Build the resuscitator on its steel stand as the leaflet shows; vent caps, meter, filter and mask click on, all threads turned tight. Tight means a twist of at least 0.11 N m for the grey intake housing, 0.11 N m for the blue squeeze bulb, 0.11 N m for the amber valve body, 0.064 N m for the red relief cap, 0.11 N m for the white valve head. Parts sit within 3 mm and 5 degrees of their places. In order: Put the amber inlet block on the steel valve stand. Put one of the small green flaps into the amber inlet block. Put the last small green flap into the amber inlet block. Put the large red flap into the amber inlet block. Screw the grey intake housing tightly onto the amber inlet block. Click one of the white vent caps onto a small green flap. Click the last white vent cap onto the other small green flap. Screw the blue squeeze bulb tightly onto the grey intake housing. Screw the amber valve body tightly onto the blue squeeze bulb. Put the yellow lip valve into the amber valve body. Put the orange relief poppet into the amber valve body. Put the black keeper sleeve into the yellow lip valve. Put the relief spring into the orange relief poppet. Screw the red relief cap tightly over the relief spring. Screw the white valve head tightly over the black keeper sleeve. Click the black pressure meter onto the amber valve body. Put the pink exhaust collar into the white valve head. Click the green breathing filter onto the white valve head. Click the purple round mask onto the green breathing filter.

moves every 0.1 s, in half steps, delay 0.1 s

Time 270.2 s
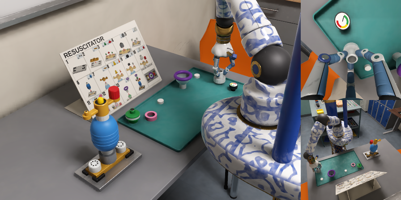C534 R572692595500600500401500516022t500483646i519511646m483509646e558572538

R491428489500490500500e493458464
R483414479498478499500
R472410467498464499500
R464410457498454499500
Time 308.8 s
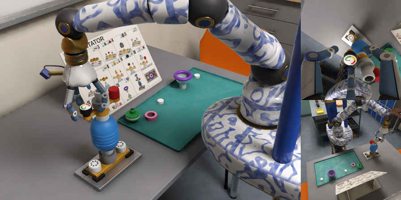C534 R448639456501600500549500587070t500456647i537522647m463522647e526562438

R502460501
R503444507
R509430516
R517430528500498500500e516480516
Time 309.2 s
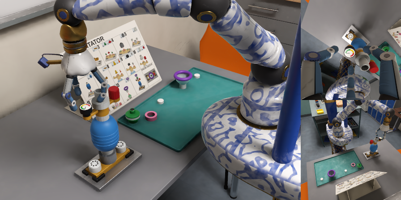C534 R448630457500600500549500587071t500456647i537522647m462522647e527560440

R526438544
R535454559500496500500
R544472575500496500500
R550490587501496498500
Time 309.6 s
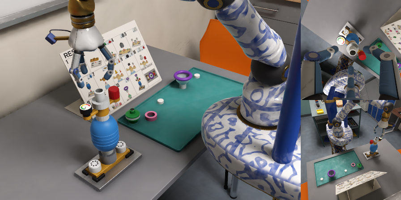C534 R454618467500600500547500588071t500456647i537522647m462522647e532554444

R552508592501496498500
R551524589501494498500
R550534587501494498500e515484524
R550542587501496498500e507488522
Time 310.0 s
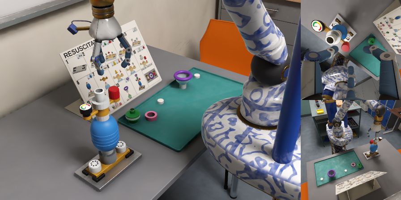C534 R466621486500600499544500590071t500456647i537522647m463522647e538548451

R548548583500496500500e502492523
R546556579500496500500
R544562575503496499500
R542568571503496499500
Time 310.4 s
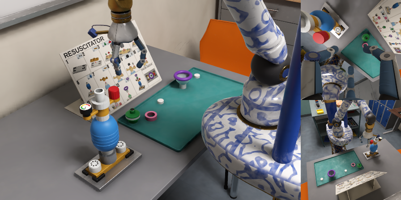C534 R476632503501600499541501591071t500456647i537522647m463522647e539546456

R539572567500494500500
R537576563500494500500
R535580559
R531584554503496499500
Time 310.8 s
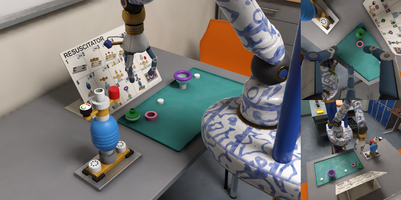C534 R484648517501600499537501593071t500456647i537522647m463522647e534548463

R529588550502494501500
R524592543
R523596537502496501500e454540537
R519598529502496501500e452546535
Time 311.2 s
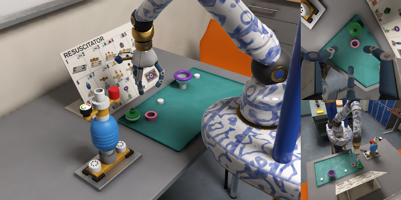C534 R490667527501600499535500594071t500456647i537522647m462522647e525554471

R513596523502496501500
R509586516
R504572508500498500500
R502556504
